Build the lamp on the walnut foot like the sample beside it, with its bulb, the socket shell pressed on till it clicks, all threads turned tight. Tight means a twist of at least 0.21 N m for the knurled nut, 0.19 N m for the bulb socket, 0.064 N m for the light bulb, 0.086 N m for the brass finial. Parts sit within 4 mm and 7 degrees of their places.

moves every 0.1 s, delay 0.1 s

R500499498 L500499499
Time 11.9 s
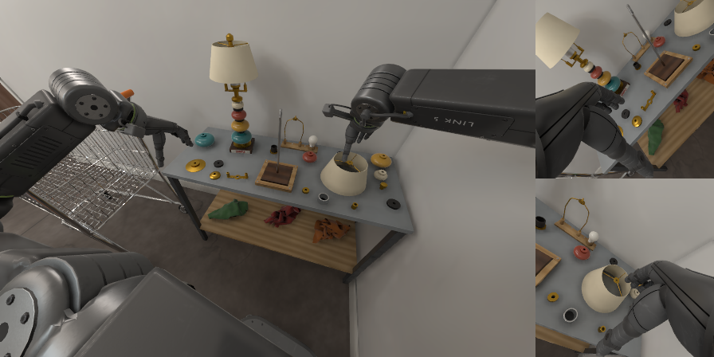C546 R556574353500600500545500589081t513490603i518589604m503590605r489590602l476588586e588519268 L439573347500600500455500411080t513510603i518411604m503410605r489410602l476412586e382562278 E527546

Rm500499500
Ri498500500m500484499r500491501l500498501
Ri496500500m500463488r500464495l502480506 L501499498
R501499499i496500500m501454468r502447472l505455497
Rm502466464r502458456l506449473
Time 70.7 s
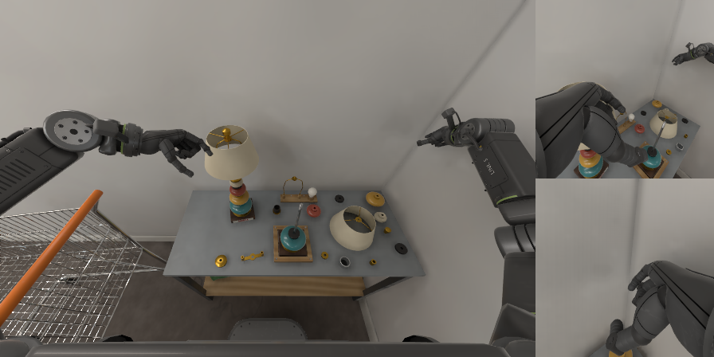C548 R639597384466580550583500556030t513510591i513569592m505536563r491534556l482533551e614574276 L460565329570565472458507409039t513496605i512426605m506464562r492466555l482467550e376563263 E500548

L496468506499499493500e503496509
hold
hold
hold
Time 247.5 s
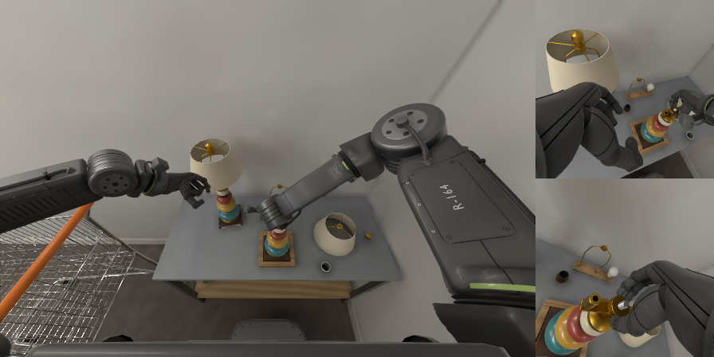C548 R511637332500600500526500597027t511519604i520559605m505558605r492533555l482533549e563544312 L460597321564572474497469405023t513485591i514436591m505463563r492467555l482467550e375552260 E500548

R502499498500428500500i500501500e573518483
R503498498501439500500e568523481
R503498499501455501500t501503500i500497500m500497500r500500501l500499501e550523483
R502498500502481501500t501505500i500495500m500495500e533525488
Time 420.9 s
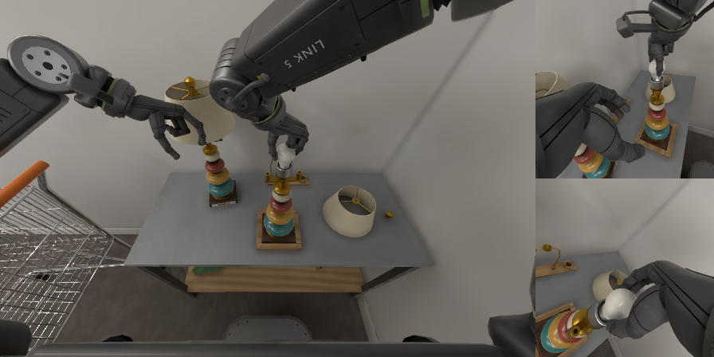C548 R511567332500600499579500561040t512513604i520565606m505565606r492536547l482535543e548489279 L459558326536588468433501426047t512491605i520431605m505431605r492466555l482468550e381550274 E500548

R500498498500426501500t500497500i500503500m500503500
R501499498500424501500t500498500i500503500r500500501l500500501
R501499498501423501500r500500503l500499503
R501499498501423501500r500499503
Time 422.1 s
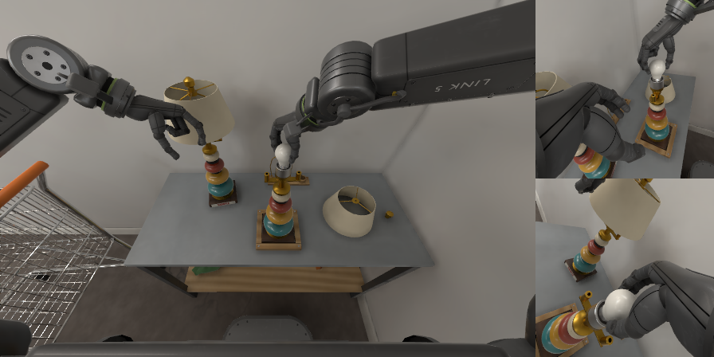C548 R510567331500600498468502595038t512512605i520562606m505563606r492533555l482533550e586501282 L459558326536588468433501426047t512491605i520431605m505431605r492466555l482468550e380550273 E500548

R500499499501575499500t501507499i499497499m500496498r500500499l501500499
R501498499502577499500t501512499i499495499m500493498r500500497l501500498e422473497
R502498499502578499500t501512498i499494498
R502498498501578499500m500492498r500500497l501500498e421489499
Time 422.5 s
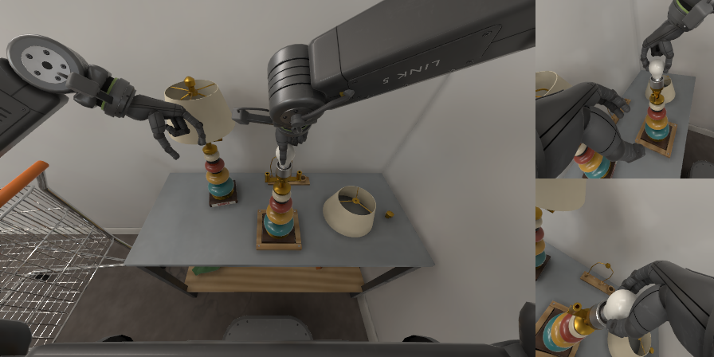C548 R510567332500600498539502592035t512514604i520561605m505563606r492533553l482533548e564491281 L459558326536588468433501426047t512491605i520431605m505431605r492466555l482468550e381550274 E500548

R501498498501575499500l501500498e423495497
R501498498501562499500m500493498r500500498e432498492
R500498497501544499500t500508499i500495500m500495499l500500499e447500491
R500498497501519499500t500502500i500498500m500498500r500501500l500500501e476501495
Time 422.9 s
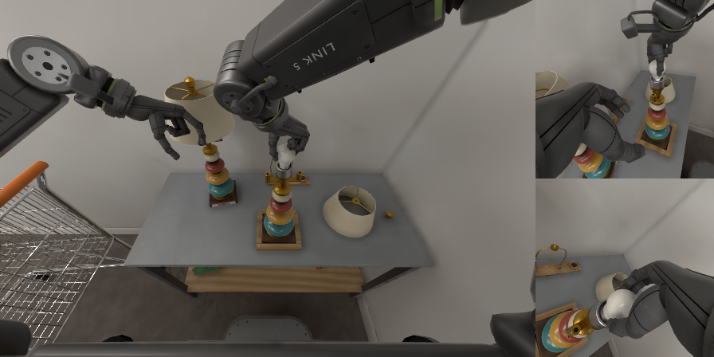C548 R511567332500600499590501544035t513515604i520562605m505563606r492533551l483533546e543489279 L459558326536588468433501426047t512491605i520431605m505431605r492466555l482468550e381550273 E500548

R500498497500495500500t500499500i499500500m500500499r500500501e505501503
R501498498500467500500t500498500i499501499m500500499e532499505
R501499498500446500500t500497500i500501499m500501499
R501499498500431501500t500497500i500501500m500501500e569503505
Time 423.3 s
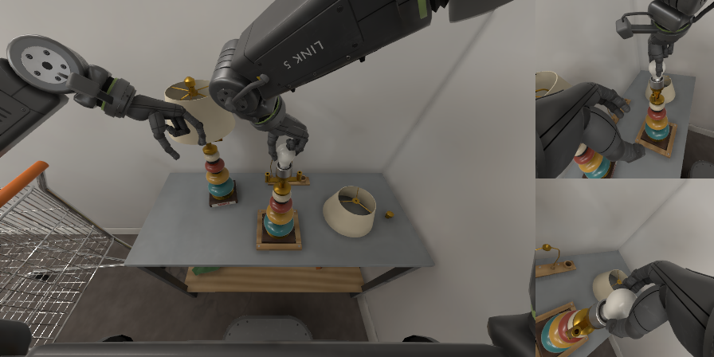C548 R511567332500600499574500568040t513512604i520565605m505565605r492533552l483533547e548489279 L459558326536588468433501426047t512491605i520431605m505431605r492466555l482468550e381550274 E500548

R500499498500425501500t500496500i500503500m500503500
R500499498500423501500t500498500i500502500
R501499499501423501500i500502500m500502500
R501499498501423501500r500500502l500500501
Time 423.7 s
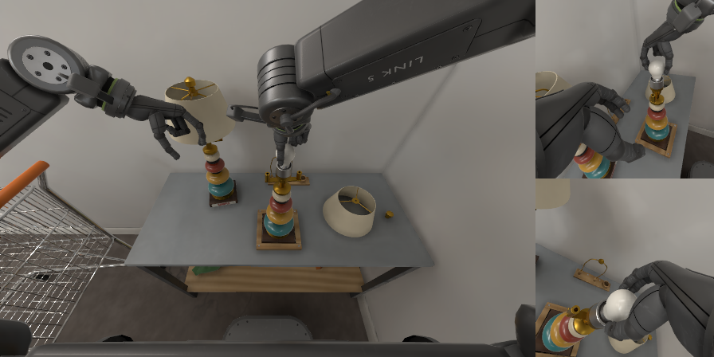C548 R510567332500600498500502600045t513510604i520567605m505568605r492533552l483533547e572493281 L459558326536588468433501426047t512491605i520431605m505431605r492466555l482468550e381550274 E500548

R501499498501426501500e569542508
R502499499501438501500i500501500r500500503l500500502
R502499500501456502500t500504500i500497500m500497500l500500502
R501500500501481502500t500506500i500495500m500495500
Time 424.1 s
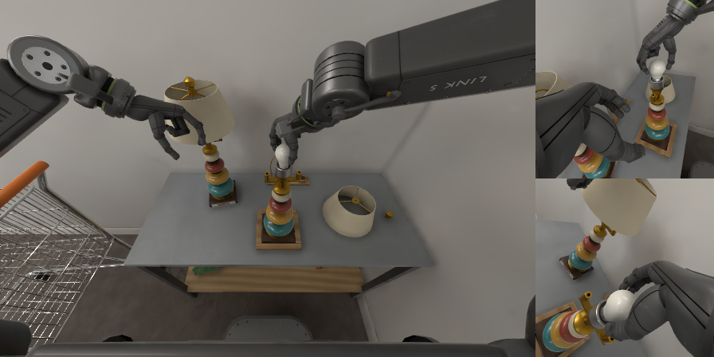C548 R510567332501600499440501580042t513511604i520566605m505567605r492533555l482533550e590504283 L459558326536588468433501426047t512491605i520431605m505431605r492466555l482468550e380550274 E500548

R501500500501505501500m500495500
R500500499500532500500t500499500i500495500m500495500e475475494
R500500499500553500500t500499500i500495500m500495500
R500500499500568500500t500502500i500499500m500499499e437459492
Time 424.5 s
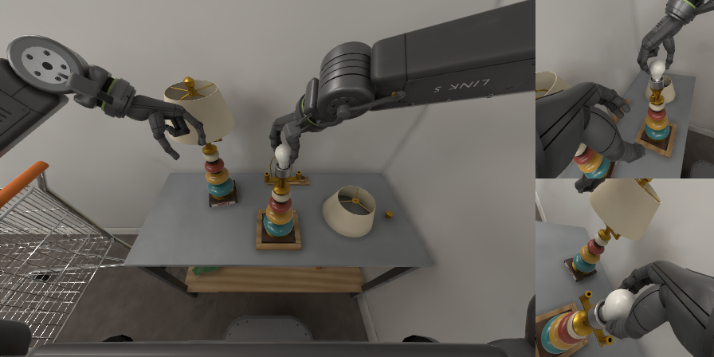C548 R510567332500600499460501592038t513512604i520562605m505563606r492533555l482533550e586501282 L459558326536588468433501426047t512491605i520431605m505431605r492466555l482468550e380550274 E500548

R500499499501575499500t500508500i499498500m500497499r500501499l500500499
R501498499501577499500t501512498i499496499m500495498r500500497l500500498e422473497
R502498499501578499500t501512498i499495499m500493498l501500498
R502499498501578499500t501512498i499493499m500491498r500500498l501500498e421490499
